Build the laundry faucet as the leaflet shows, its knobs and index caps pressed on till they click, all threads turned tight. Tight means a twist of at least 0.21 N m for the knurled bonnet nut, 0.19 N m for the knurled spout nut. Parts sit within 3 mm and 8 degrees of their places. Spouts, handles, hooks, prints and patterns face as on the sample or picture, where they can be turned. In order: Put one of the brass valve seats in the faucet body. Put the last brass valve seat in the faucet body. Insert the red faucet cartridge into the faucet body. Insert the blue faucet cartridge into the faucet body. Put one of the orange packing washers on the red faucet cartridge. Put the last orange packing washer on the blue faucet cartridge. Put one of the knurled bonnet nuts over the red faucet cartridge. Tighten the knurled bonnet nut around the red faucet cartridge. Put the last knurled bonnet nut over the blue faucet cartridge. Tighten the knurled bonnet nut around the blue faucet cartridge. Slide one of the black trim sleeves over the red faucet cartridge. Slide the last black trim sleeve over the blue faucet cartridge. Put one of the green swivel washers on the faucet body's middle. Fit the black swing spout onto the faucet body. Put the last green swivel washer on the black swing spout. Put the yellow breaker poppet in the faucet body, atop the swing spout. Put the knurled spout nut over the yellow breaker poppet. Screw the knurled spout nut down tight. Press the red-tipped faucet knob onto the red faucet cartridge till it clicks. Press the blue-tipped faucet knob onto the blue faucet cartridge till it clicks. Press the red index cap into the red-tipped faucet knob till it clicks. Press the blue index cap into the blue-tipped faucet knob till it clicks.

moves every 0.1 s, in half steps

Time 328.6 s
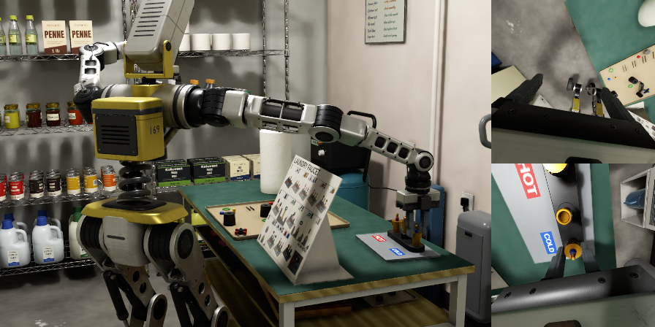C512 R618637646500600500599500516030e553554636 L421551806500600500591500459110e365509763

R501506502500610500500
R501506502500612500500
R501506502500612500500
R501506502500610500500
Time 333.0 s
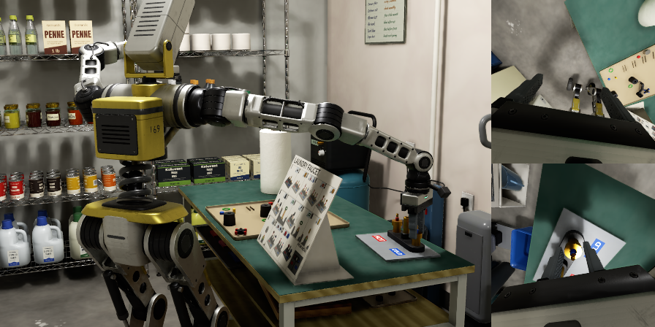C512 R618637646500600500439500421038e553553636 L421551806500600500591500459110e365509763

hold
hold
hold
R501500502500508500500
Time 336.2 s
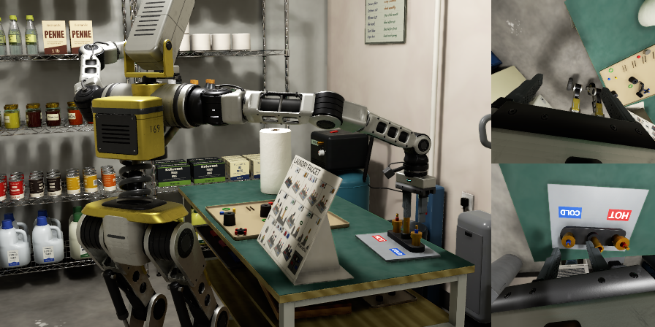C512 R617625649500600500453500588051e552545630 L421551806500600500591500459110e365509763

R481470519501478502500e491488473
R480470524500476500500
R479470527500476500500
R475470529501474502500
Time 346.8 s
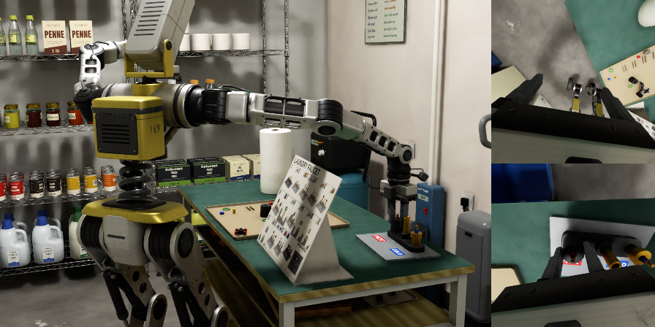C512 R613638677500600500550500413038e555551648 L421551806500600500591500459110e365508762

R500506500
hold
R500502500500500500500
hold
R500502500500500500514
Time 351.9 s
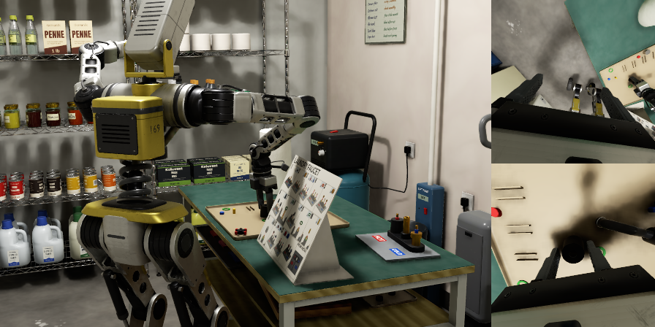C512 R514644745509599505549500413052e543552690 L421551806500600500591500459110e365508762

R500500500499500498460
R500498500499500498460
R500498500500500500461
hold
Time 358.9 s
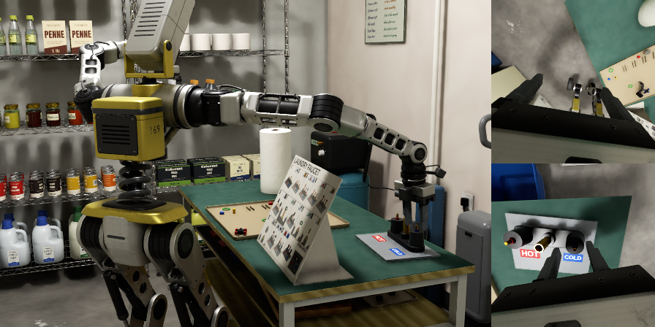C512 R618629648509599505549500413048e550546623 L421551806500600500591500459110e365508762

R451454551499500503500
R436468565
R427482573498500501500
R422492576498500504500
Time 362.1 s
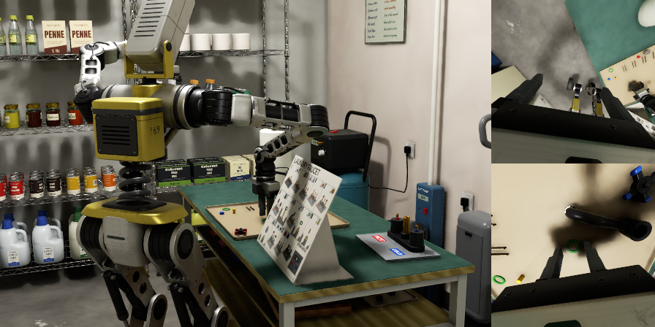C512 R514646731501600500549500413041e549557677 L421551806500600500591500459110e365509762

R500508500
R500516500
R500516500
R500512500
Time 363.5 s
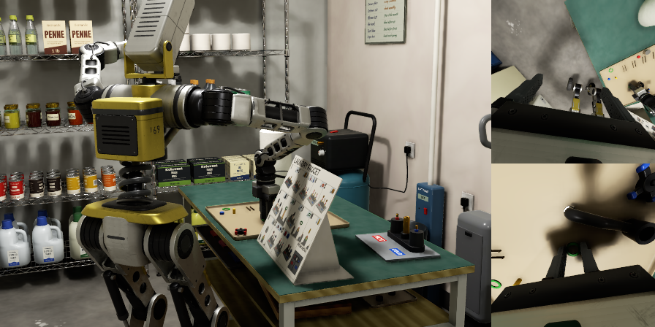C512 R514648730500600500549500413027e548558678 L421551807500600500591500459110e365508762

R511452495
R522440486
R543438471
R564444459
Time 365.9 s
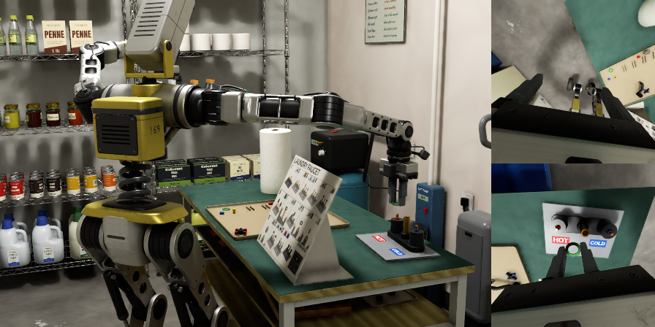C512 R611620665499600500549501413027e552546628 L421551806500600500591500459110e365508762

R535528474e508504533
R517524490e503504520
R504520495e502504511
R502512499
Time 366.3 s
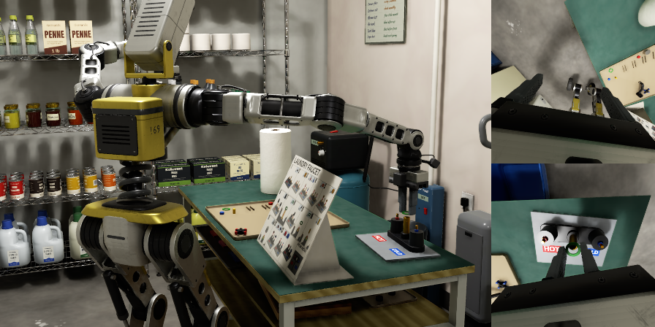C512 R616625662500600500549500413027e553547634 L421551806500600500591500459110e365508762

R500506500
R500504500
hold
R500502500
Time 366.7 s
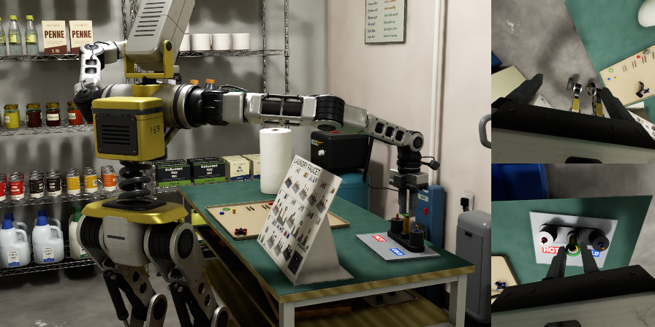C512 R616626662500600500549500413027e553547634 L421551806500600500591500459110e365508762

hold
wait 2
R500506500
R500510500
R500510500
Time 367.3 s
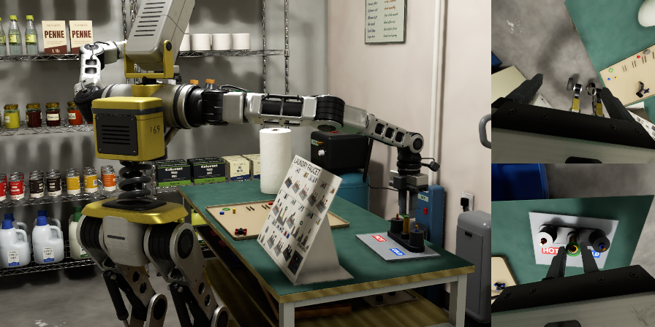C512 R616627662500600500549500413027e554547635 L421551806500600500591500459110e365508762

R500508500
hold
hold
hold
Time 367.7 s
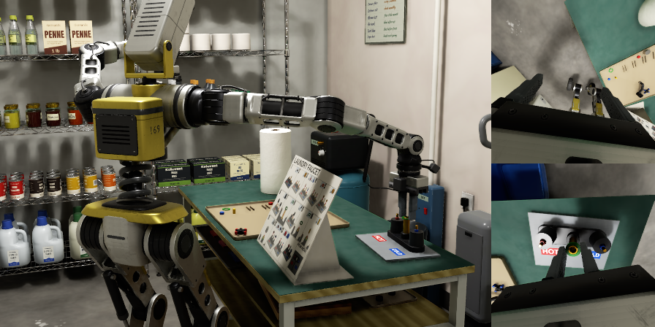C512 R616628662500600500549500413027e554548635 L421551806500600500591500459110e365508762

R500510500
R500518500
R500524500
R500524500
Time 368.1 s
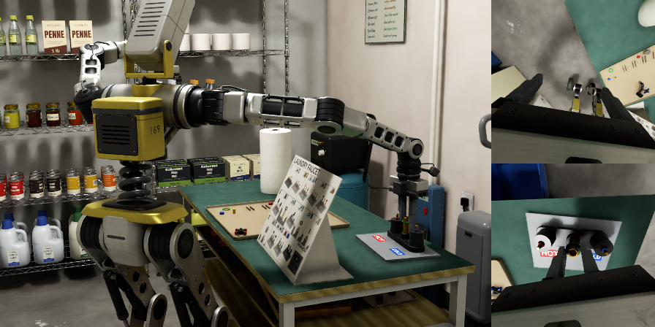C512 R616632662500600500549500413027e554549637 L421551806500600500591500459110e365508762

R500524500
R500524500
R500524500
R501520502
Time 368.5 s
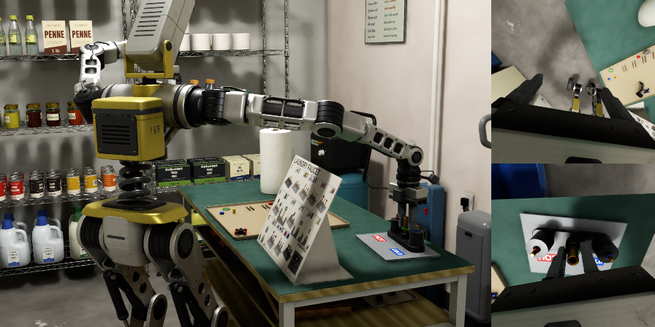C512 R616637662500600500549500413027e554552640 L421551806500600500591500459110e365508762

R500514500
R500510500
hold
hold
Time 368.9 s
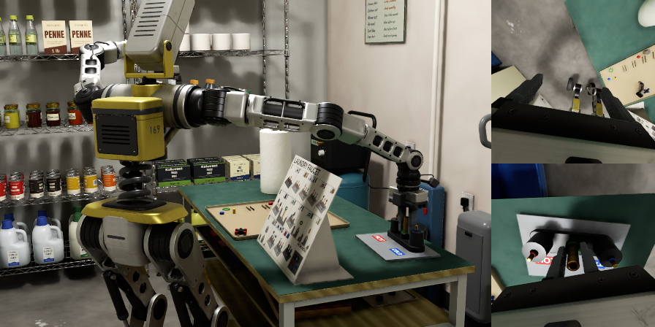C512 R616639662500600500549500413027e554553641 L421551806500600500591500459110e365508762

R500502500500500500514
hold
hold
hold
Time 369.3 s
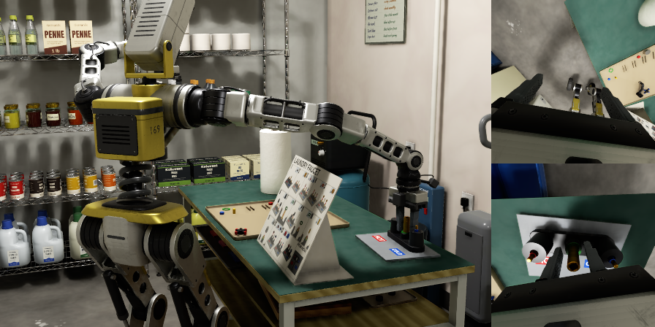C512 R616640662500600500550500413041e554553641 L421551806500600500591500459110e365508762

R502496499
R500484500
R500468500500498500500
R497444499500494500500
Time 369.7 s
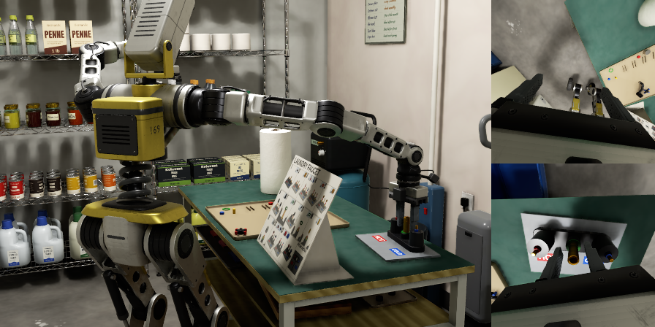C512 R616635662500600500551500414041e554551639 L421551807500600500591500459110e365508762

R496424500499490503500
R489410502498486504500
R480408505496482505500
R463426513496480505500
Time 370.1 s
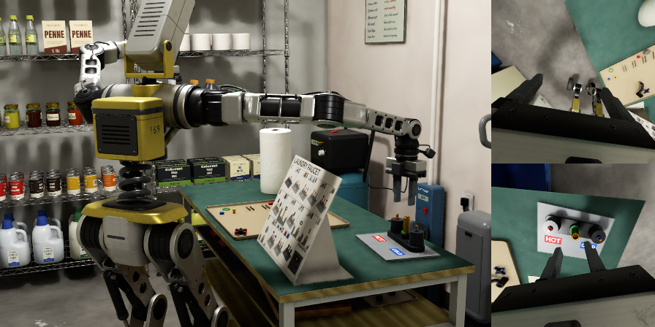C512 R612615663498600498560500420041e553545630 L421551806500600500591500459110e365508762

R445452524497480507500
R425480539495480508500
R413500549494480506500
R407514552496480505500
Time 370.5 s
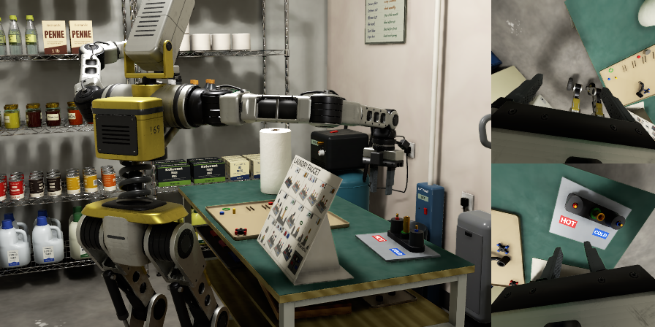C512 R595612671495600493572499431041e550544623 L421551807500600500591500459110e365508762

R407520552497482507500
R409522555497482507500
R409524558496480505500
R411526557496480505500
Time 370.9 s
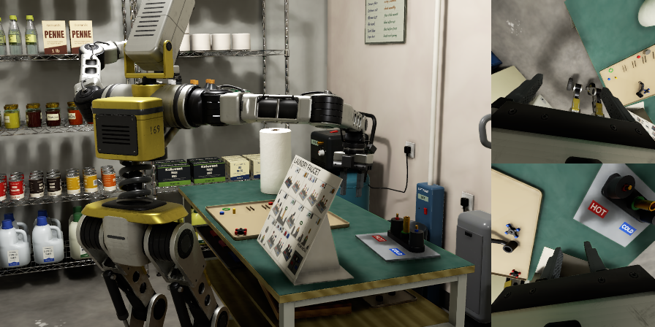C512 R575617683493599489581500442041e550544624 L421551806500600500591500459110e365508762

R411526554494480506500
R412526556493480504500e516496549 Le500500500
R412526556495480503500e517494558
R413524558496482505500
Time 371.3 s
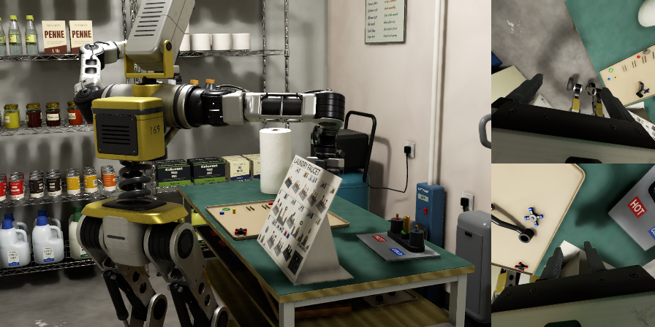C512 R555622695493598484589499455041e553544634 L421551807500600500591500459110e365508762

R412528556496482505500
R415530556495480503500
R418532554495480503500
R429536548497484502500
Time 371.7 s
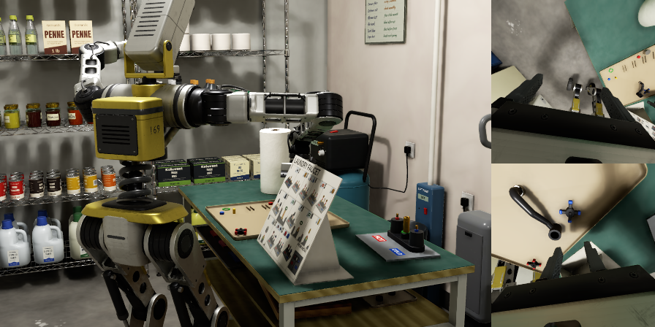C512 R537629707493597478595500469041e555546652 L421551807500600500591500459110e365508762

R445540536497488502500
R468538520498492501500e494510548
R486532508e496508524
R498518504
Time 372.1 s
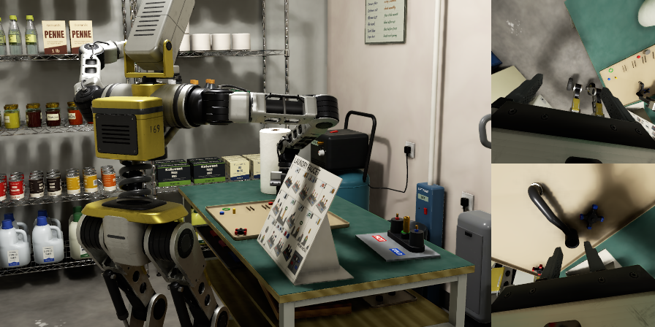C512 R530637710494597477596500473041e554549663 L421551806500600500591500459110e365508762

R500508500
hold
R500502500
hold
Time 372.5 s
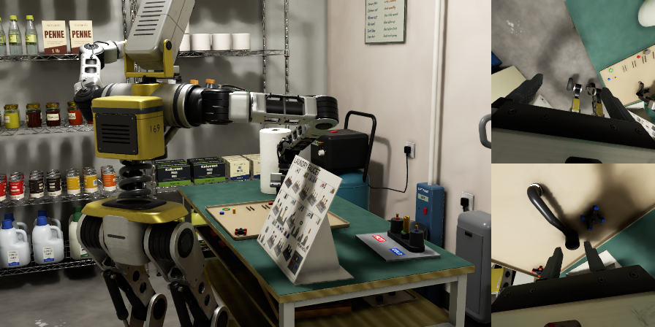C512 R530638711494597477596500473041e554550663 L421551806500600500591500459110e365508762

hold
hold
R500510500
R499522498
R499532498
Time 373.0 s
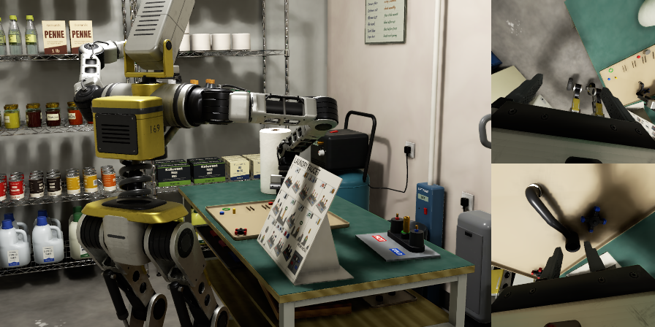C512 R530640710494597477596500473041e553551664 L421551806500600500591500459110e365508762

R500534500
R500532500
R500524500
R500514500
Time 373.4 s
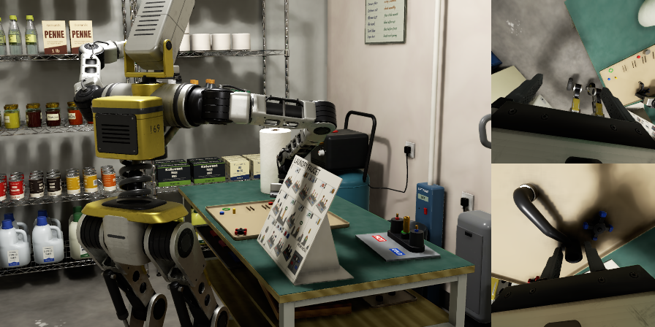C512 R530647710494597477596500473041e553554666 L421551807500600500591500459110e365508762

hold
hold
R500500500500500500460
hold
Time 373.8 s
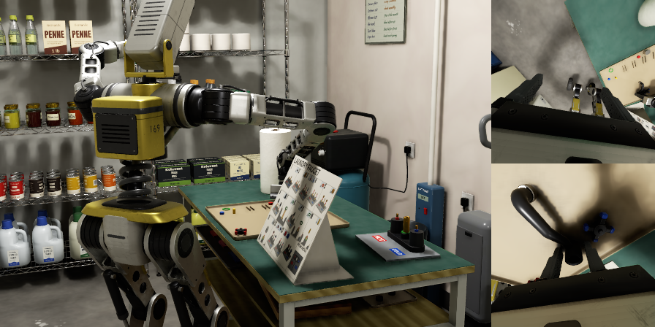C512 R530647710494597477596500473029e553554666 L421551806500600500591500459110e365508762

hold
hold
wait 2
R500486500
R501468502500498500500
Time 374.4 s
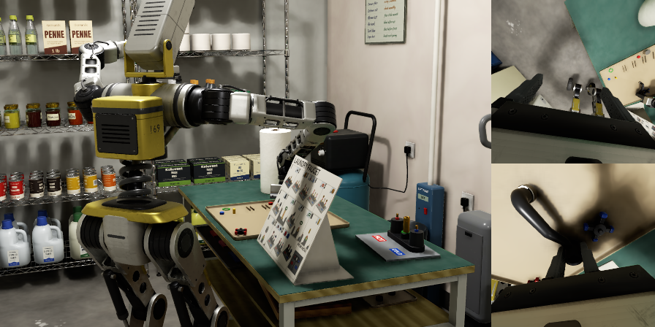C512 R530646710494597477596500473028e553554665 L421551807500600500591500459110e365508762

R507446503500492500500
R518428499500486500500
R544424495500474500500
R567430487498462501500
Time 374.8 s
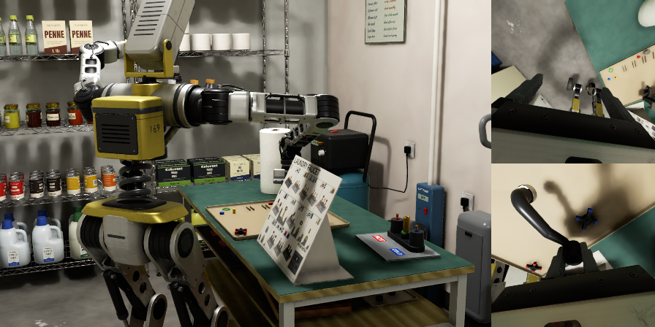C512 R535632710497597477599500485028e554548660 L421551806500600500591500459110e365508762

R581444476498454501500
R590456466500452500500
R593466460500450500500e502482445
R594472454499448498500
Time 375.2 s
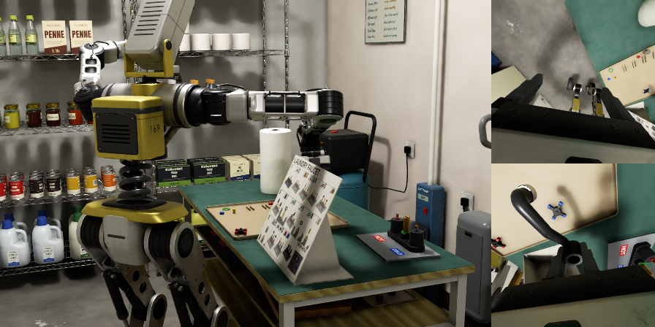C512 R554622704504597477598501521028e555543649 L421551806500600500591500459110e365508762

R591476449499448498500
R591480445500450500500
R589482443500450500500
R588486441500448500500
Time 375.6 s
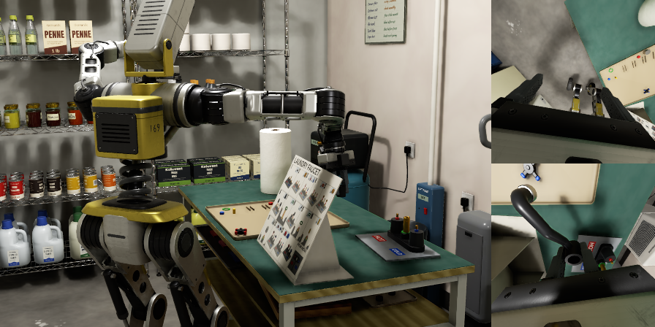C512 R575617692513597480583500556028e554542635 L421551806500600500591500459110e365508762

R586488441502448499500
R585490439502448499500
R584492437499448498500
R584494437499448498500e484510463
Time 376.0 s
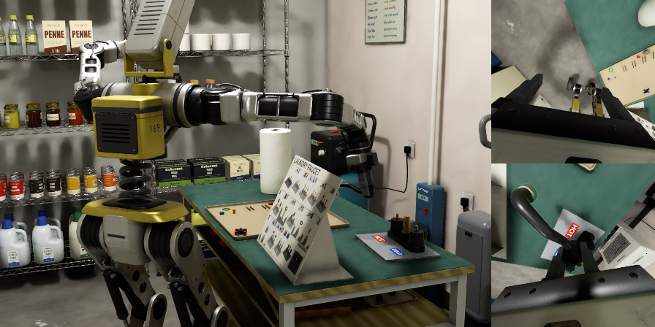C512 R594615679520597487555500584028e550543624 L421551806500600500591500459110e365508762

R583500436500450500500e486510469
R578506436500450500500e490506476
R566514443499456498500e495502489
R554524453499464498500e500502500
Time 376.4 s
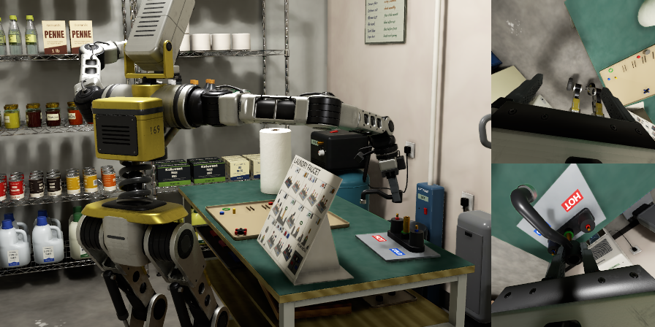C512 R611616665523597495522500598028e548545619 L421551806500600500591500459110e365508762

R533528473499476498500
R513526490500486500500
R502520496
R500512500
